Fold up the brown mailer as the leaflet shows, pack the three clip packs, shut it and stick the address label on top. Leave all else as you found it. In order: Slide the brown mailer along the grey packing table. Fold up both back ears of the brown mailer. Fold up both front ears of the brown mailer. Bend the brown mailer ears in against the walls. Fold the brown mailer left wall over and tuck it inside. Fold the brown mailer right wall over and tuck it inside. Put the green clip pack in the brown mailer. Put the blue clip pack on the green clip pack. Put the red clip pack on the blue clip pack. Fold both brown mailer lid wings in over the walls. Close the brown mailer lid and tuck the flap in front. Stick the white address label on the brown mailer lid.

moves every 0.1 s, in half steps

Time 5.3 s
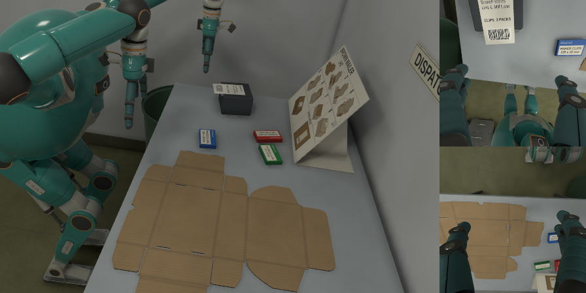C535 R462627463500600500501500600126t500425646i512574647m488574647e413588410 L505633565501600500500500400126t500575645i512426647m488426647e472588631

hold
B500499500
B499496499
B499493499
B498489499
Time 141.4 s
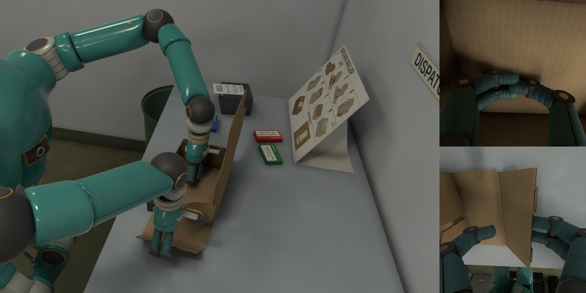C535 R493672399504599516479517404045t500468630i512530631m488530631e443598335 L504684465502600499478499402000t500504625i512500626m488500626e468596524

R508468524517500497500
R509470525524500495500
R510474528530500495500
R508478529532500495500
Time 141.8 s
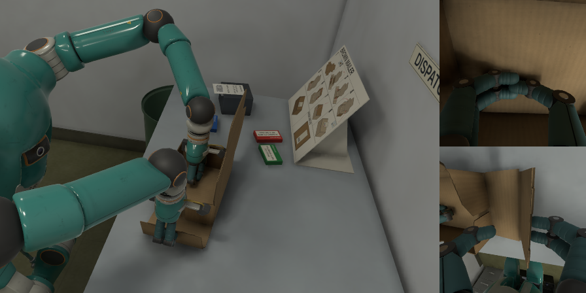C535 R495666406508594534480535408045t500468630i512531631m488531631e441599332 L504684465502600499478499402000t500504625i512500626m488500626e468596524

R508486529531502493500
R508498527525500493500
R508508518517500497500
R505512510
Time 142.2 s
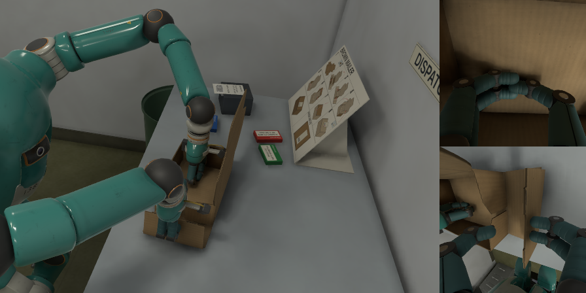C535 R496665411511587548481550415045t500468630i512531631m488531631e439602329 L504684465502600499478499402000t500503625i512500626m488500626e468596524

R503510503
R501506501i500499499
hold
hold
R503504500t500499500
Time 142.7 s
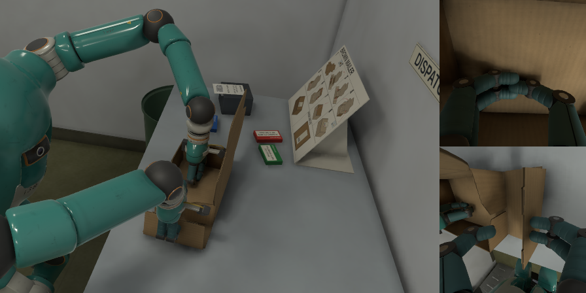C535 R496666411511587549481550415045t500468630i512530630m488531631e439603329 L504684465502600499478499402000t500503625i512500626m488500626e468596524

R503508497496500499500t500503500i500500501e500492503
R501514493491502497500i500500501e500486506
R500520489486504495500t500505500e500492503
R499528483481504494500t500505500e502492504
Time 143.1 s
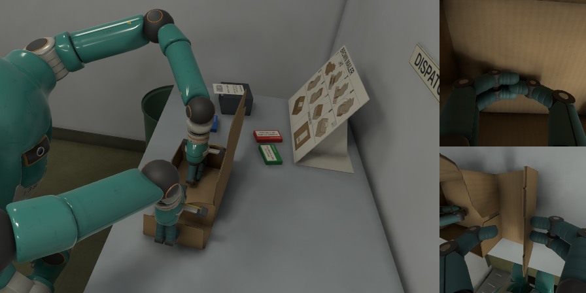C535 R496669409515590541481544412042t500472630i512531631m488531631e439601330 L504684465502600499478499402000t500503625i512500626m488500626e468596524

R498532482480504495500
R498532482480504495500t500503500
R498532482483504495500
R497532483484504496500t500502500
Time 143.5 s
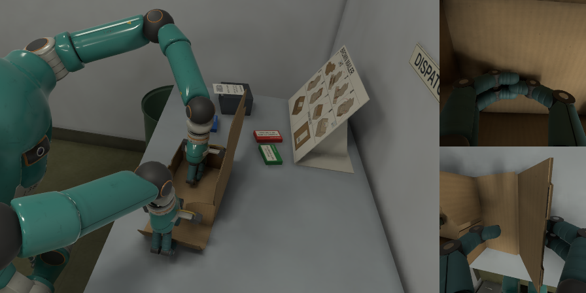C535 R495676405519594528480532407038t500475630i512531631m488531631e440600331 L504684465502600499478499402000t500503625i512500626m488500626e468596524

R500526489
R501520493
R501512496
R501506499499500499500
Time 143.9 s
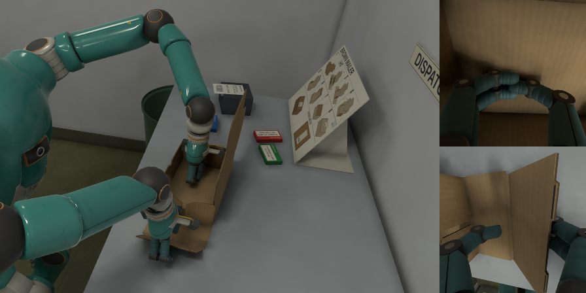C535 R495679403520595526479530407037t500476630i512531631m488531631e441601331 L504684465502600499478499402000t500503625i512500626m488500626e468596524

Rt500498499i500498499m500498499
Rt500503497i500493498m500494498
Rt500501500i500495500m500495500
Ri500495501m500496501
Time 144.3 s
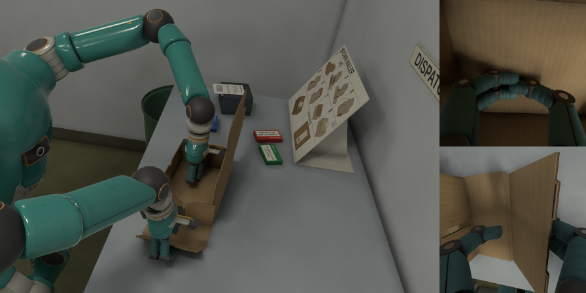C535 R495679403520595525480529407031t500477629i512526630m488526630e441601332 L504684465502600499478499402000t500503625i512500626m488500626e468596524

Rt500500501i500496501m500496501
Rt500501500i500495500m500495500
Ri500495500m500495500
Rt500502500i500495500m500495500
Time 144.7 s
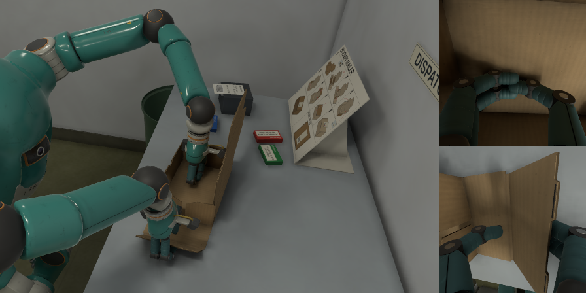C535 R495679403520595525480529407026t500478629i512521631m488521630e441601332 L504684465502600499478499402000t500503625i512500626m488500626e468596524

Rt500503500i500500499m500495500
Ri500501499m500495500
Rt500503500m500495500
Rt500503500i500501500m500501500
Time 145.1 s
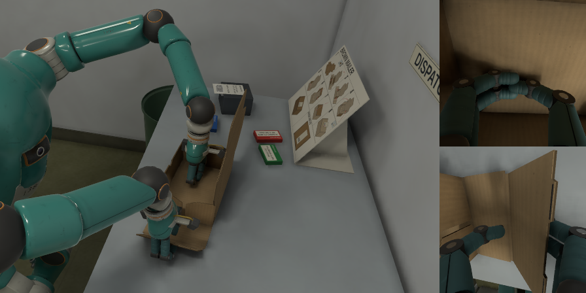C535 R495679403520595525480529407021t500481630i512521630m488517631e441601332 L504684465502600499478499402000t500503625i512500626m488500626e468596524

Rt500503500m500501500
Rt500503500
Rt500503500
Rt500503500
Rt500503500
